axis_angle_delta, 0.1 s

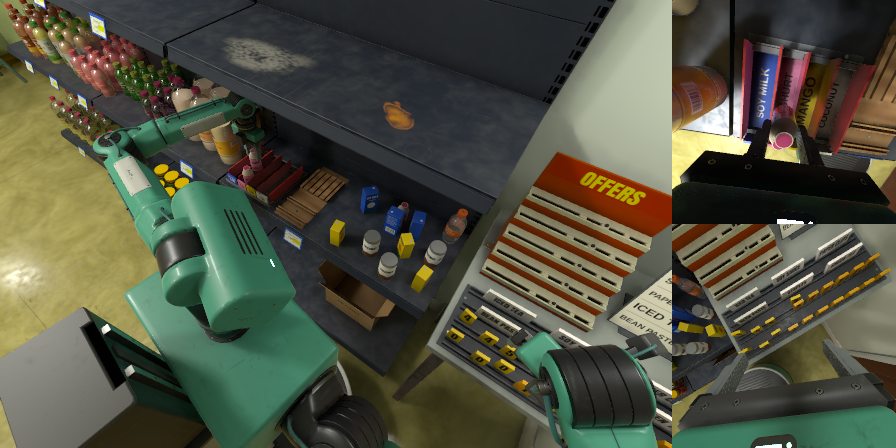R 357 -409 372, 41 -9 -91, -21 -98 0, 110. L 468 594 116, 0 0 -100, 16 -99 0, 37. Base. Camera 39 -248 916, 43 41 -81, 71 -70 2

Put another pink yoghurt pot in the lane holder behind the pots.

right position: 0.0 0.0 0.0; rotation: 1.00 0.02 -0.01 0.1
left position: -0.3 0.0 -2.1; gripper: 3.2
base: 0.0 0.0 0.0
